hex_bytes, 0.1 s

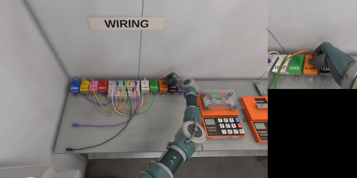R 214 847 609, -59 79 16, 24 -1 97, 1, tips 16 36 124, 16 59 126, 7 45 63, -10 43 55, -22 42 50. Base. Camera 910, 1 84 54, 100 -1 0

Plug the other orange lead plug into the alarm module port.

800800800800800800FFF7EB7A48407EC855840800800800800800800800800800800800800
